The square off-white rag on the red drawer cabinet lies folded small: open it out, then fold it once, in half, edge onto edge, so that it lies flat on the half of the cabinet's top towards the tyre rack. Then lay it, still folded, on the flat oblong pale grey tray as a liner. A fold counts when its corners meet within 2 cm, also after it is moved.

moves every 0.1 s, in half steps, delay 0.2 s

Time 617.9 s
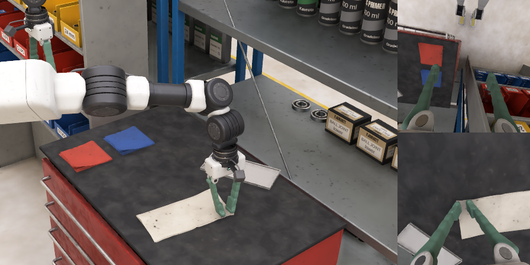C532 R526764568504600493413500450013e452668558 L389711663500600500440500580124e324597691

R486462497
R469448495502500501512
R449446489504502502500
R435452486504500505500
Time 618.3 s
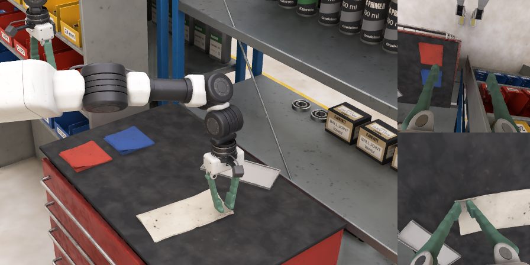C532 R523757567504600493413500450014e451660550 L390711663500600500440500580124e324597690

R424454484504500505500
R418452483504500505500
R415454484506500506500
R418454483506500506500
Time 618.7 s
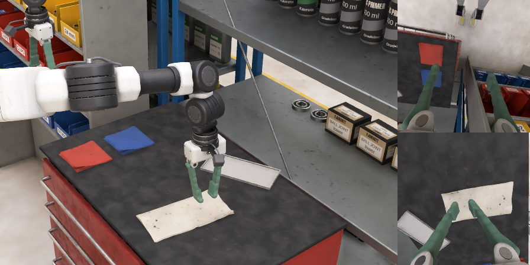C532 R507746564503600496413501450026e448650528 L389711663500600500440500580124e324597691

R432464486e476484439
R453476491502500505500e485484465
R475490496
R493494501
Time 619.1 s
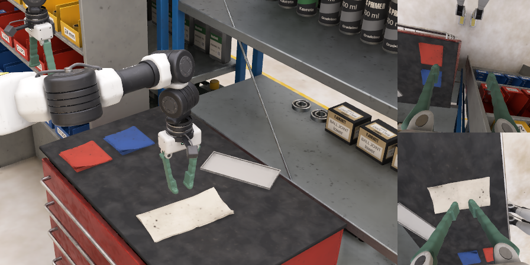C532 R493738561501600499413501450026e442647513 L389711663500600500440500580124e324598691

hold
hold
R493512496502500501500
R484526491
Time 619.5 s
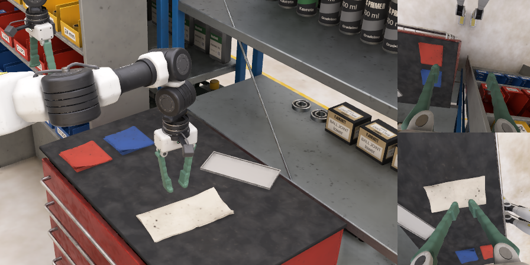C532 R492738561500600499413499450026e442647513 L389711663500600500440500580124e324597691

R472544485
R463558480
R458568477
R458568477502502501500
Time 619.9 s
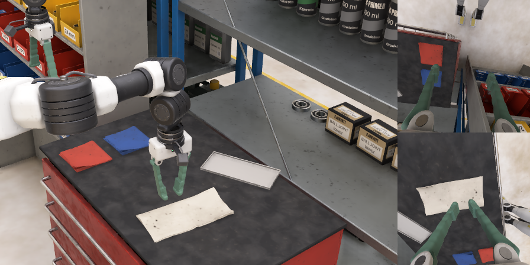C532 R487746558500600499413500450026e441652507 L389711663500600500440500580124e324597691

R467566482
R477558488
R488540496e497510494
R496524498
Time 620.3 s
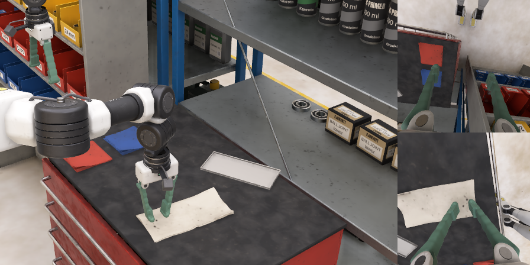C532 R480760555499600500413499451026e439659501 L389711663500600500440500580124e324597691

R500512500
hold
hold
hold
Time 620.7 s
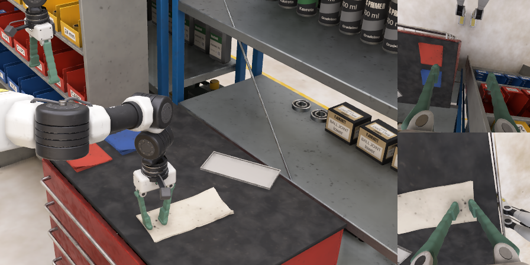C532 R479763554499600500413499451025e439659501 L389711663500600500440500580124e324597690

hold
R500506500
hold
R500508500
R500508500500500500490
R500508500500500500490
R500508500501500498490
R500508500503500499490
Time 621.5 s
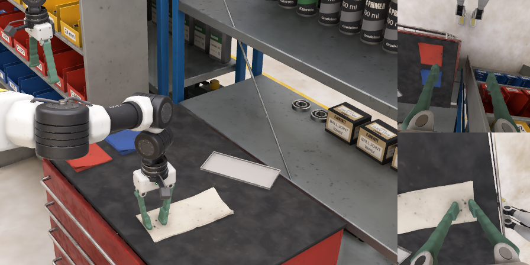C532 R479763554499600500413499451023e439659501 L389711663500600500440500580124e324597691

R501506498502500501492
R503508499500500500493
hold
hold
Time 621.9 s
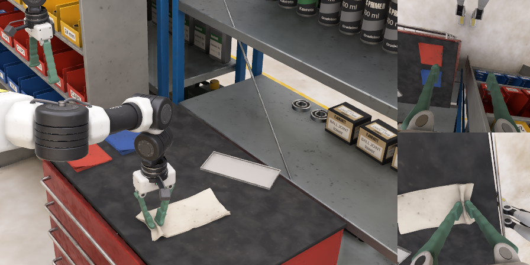C532 R479764554499600500413500451007e439660501 L389711663500600500440500580124e324597691

hold
R501508498
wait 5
R501506498
hold
R501508498
hold
hold
hold
hold
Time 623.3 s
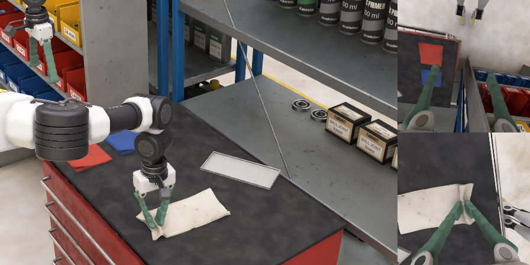C532 R479764555500600500413500451007e439660501 L389711663500600500440500580124e324597690

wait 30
R503500499
R504492500
R505480503
R507468504
R507464504
R507468504
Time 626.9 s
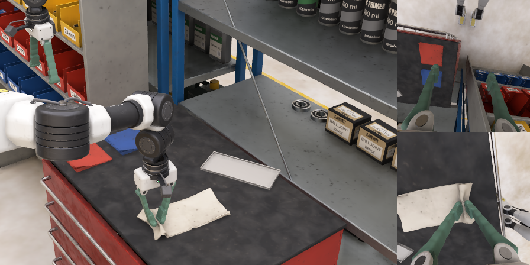C532 R480760555500600501413500451007e439658501 L389711663500600500440500580124e324597690

R507474504
R505484503
R502494501
R500498500
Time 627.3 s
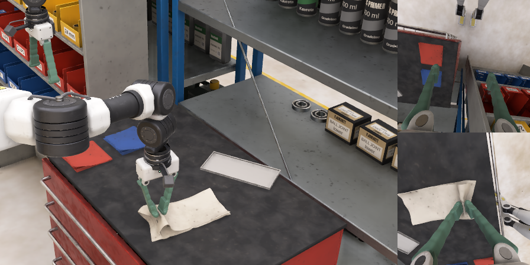C532 R482754556500600501413500451007e439657501 L389711663500600500440500580124e324597690

hold
hold
R496506498
R493512496
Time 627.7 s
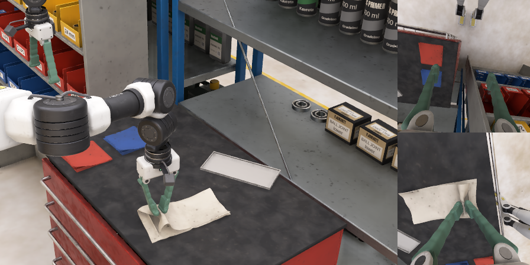C532 R482754556500600500413500451007e439656501 L389711663500600500440500580124e324597690

R488522493
R488528493
R491530495
R496526498
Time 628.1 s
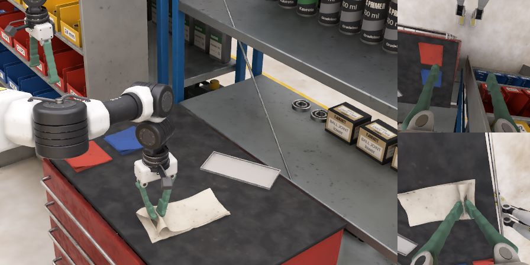C532 R479758555500600500413500451007e438658500 L389711663500600500440500580124e324597690

R498520499
R502512501
R502506501
hold
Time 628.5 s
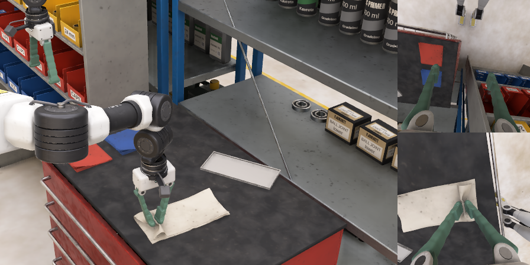C532 R479762554500600500413500451007e439660500 L389711663500600500440500580124e324597690

hold
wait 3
R498500499500500500515
R495500497500500500531
R489502494
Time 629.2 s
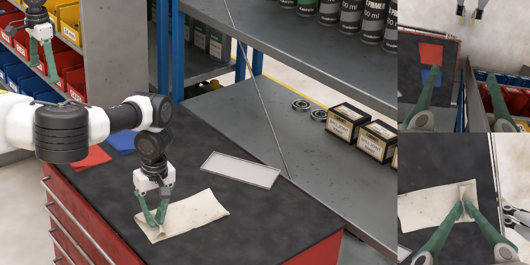C532 R479762554500600500413500451007e439660500 L389711663500600500440500580124e324597690

R484502491
R477502488
R473500483
R466500479
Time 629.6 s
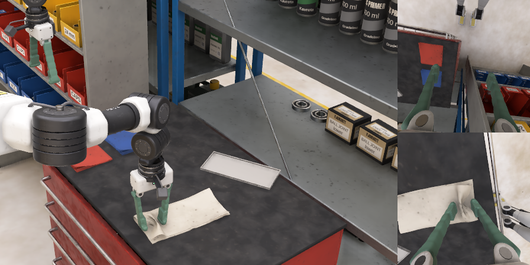C532 R476763553500600500413500451038e437661497 L389711663500600500440500580124e324597690

R462498477
R465488481
R475476487
R498460499
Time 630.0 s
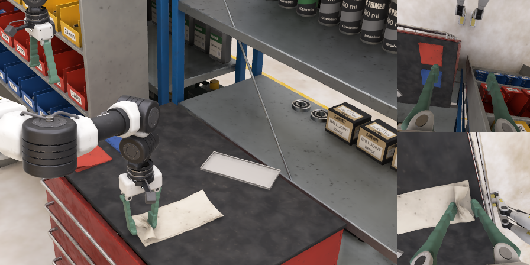C532 R469762549500600500413500451038e432664490 L389711663500600500440500580124e324597691

R521450511e512472516
R543450525
R552456530
R545468526
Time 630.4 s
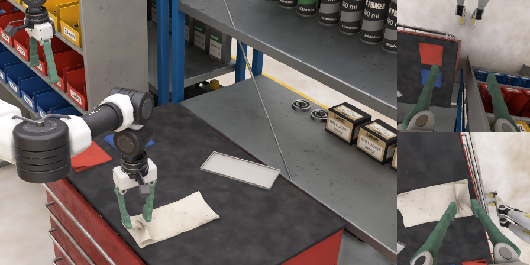C532 R470754549500600501413500451038e433659492 L389711663500600500440500580124e324597691

R531480519
R516490509
hold
R500500500
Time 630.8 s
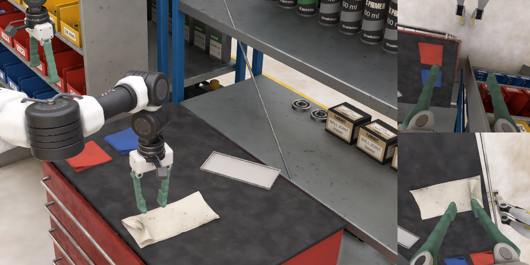C532 R479747554499600500413500451038e437655498 L389711663500600500440500580124e324597691

hold
R500500500500498500506
R496502498500490500500
R493506496500480500513
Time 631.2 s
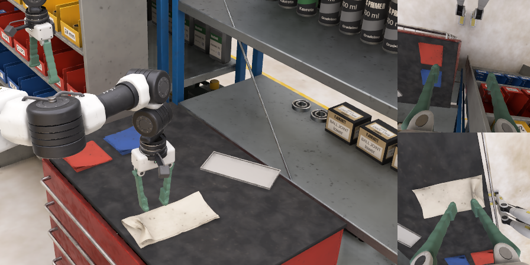C532 R479747554499600500414500450040e437655498 L389711663500600500440500580124e324597691

R488508493501464498500
R484510491501450498506
R482512491500442500500e491502486
R481514490500438500506
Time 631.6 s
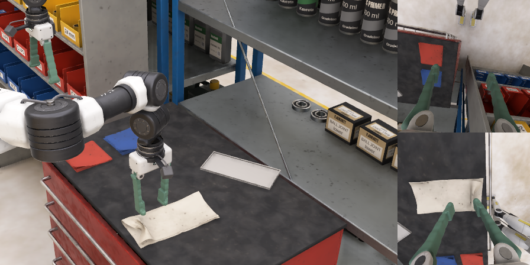C532 R476749553500600501428501431057e436657496 L389711663500600500440500580124e324597691

R481514490500436500500
R479514489500436500510
R479514489500436500500
R479514489500438500500
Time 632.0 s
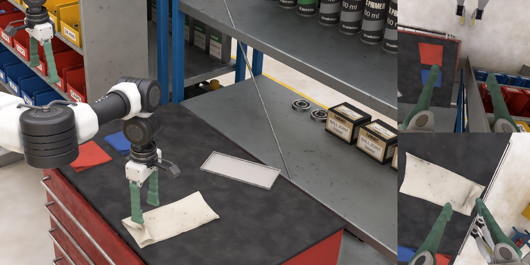C532 R472752551500600500467500406070e434659493 L389711663500600500440500580124e324597691

R481514490500438500500
R482516491500442500500e490504485
R486520492500452500500
R493524496500466500500
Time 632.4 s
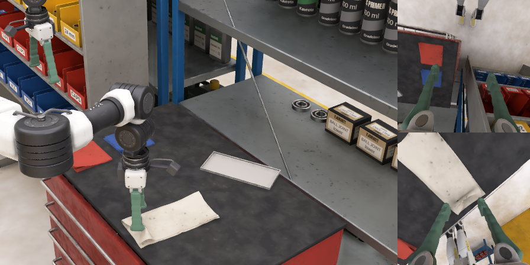C532 R468755549500600500512500401073e432661490 L389711663500600500440500580124e324597691

R498528499500482500500
R502530501500494500500
R504524502
R504516502
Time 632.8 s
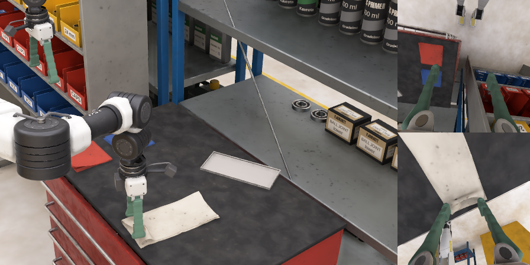C532 R467761548500600500528500404073e432662490 L389711663500600500440500580124e324597691

R502508501501500498500
hold
hold
R500500500
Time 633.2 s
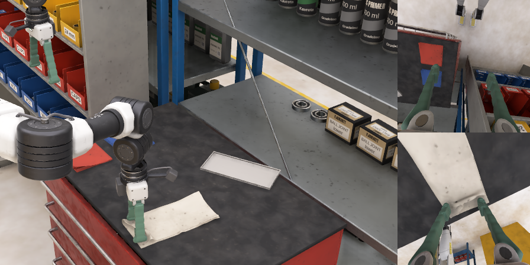C532 R468763548500600500528500404073e432662490 L389711663500600500440500580124e324597691

hold
R500502500
R500504500499500502500
R500506500
R500508500500502500507
R502508496
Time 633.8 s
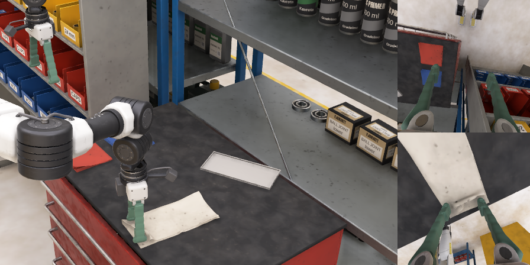C532 R468763548500600500528500404073e433662491 L389711663500600500440500580124e324597691

R501506494502500501516
R503506490
R503506490
R502506492
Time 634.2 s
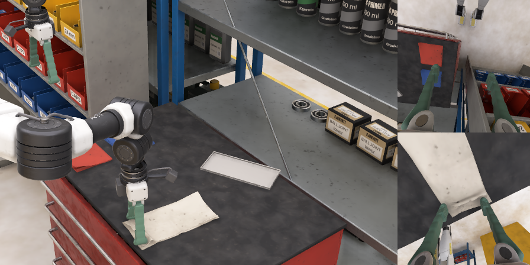C532 R468763548500600500528500404089e432663490 L389711663500600500440500580124e324597691

hold
R500506496
hold
hold
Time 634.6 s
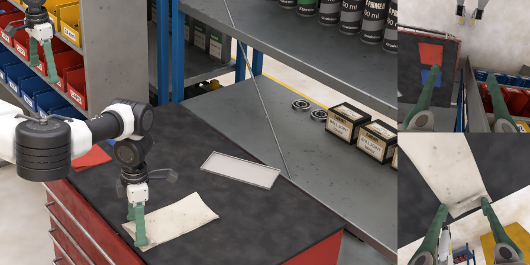C532 R468763547500600500528500404089e432663489 L389711663500600500440500580124e324597691

hold
R498492499
R500478500502502501490
R504466502502512501500
R504460505500522500481
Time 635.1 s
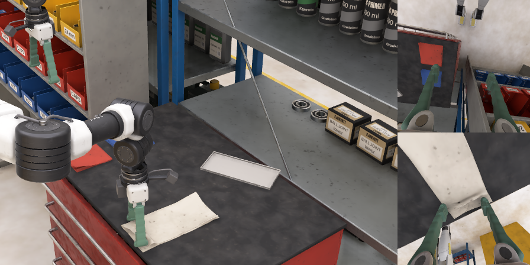C532 R468762546500600500528500404089e431663489 L389711663500600500440500580124e324597691

R507466508499538502500
R510474510499552502482
R513482509500560500500e506484510
R515484510500562500489
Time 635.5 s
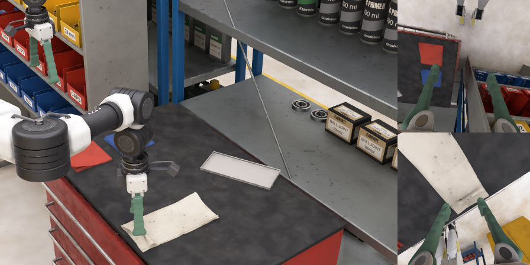C532 R469754548500600500507500400067e432661490 L389710663500600500440500580124e324597691

R515484510500562500500
R513484509500562500484
R514482512500562500500
R514484512500562500500
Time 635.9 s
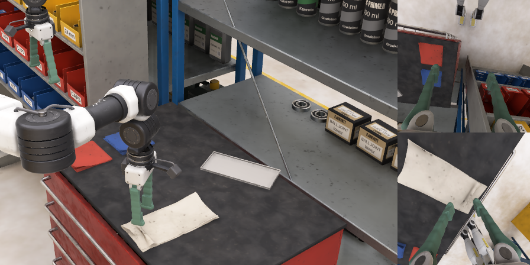C532 R472751550500600500462500408049e434659492 L389711663500600500440500580124e324597691

R512486511500560500500e508484511
R511486508500556500500
R510488507500544500500
R506494506500528500500
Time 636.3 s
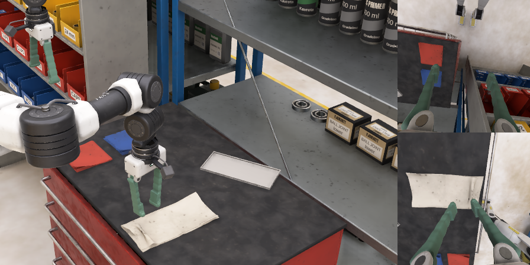C532 R475747552500600500425501433038e435656495 L389711663500600500440500580124e324597691

R504498502500514500500
hold
hold
R498510495500498500503
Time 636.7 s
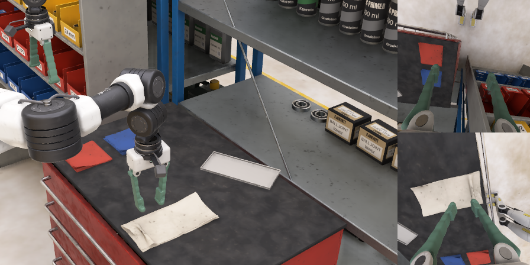C532 R476746553500600500414501449038e436656496 L389711663500600500440500580124e324597691

R497524489500496500500
R494542481499494502500
R494556477500492500500
R496560478500494500500
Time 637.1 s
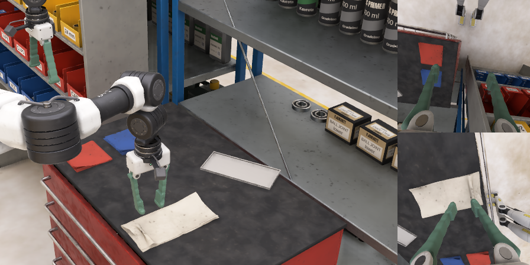C532 R476749551500600500415500447041e435658495 L389711663500600500440500580124e324597691

R495552484500496500500e498514492
R498536492e499506497
R498522499500498500500e500506500
R500510500
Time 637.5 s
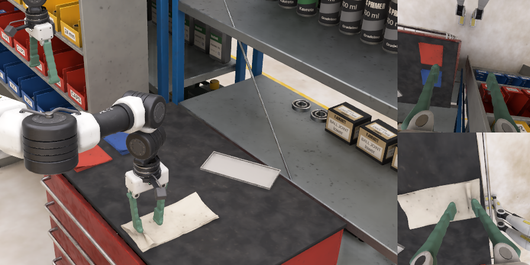C532 R475761547499600500417499444041e435661493 L389711663500600500440500580124e324598691

R500504500
hold
hold
hold
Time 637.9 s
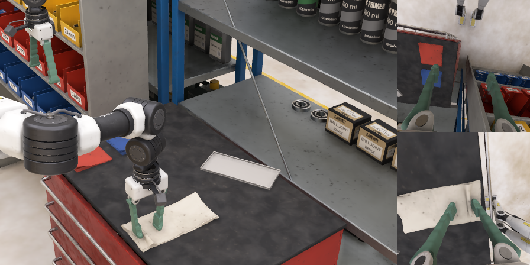C532 R475763547500600500418500443041e435662493 L389711663500600500440500580124e324598691

R500504500
R500506500
R500508500
hold
R501510498
R501510498500500500490
R500510500500500500490
R500510500500500500490
hold
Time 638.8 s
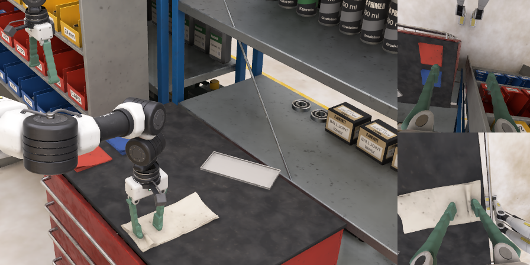C532 R475763547500600500418500443041e435662493 L389711663500600500440500580124e324598691

R501508498500500500490
R501508498500500500490
R501508498502500501490
R501508498502500501490
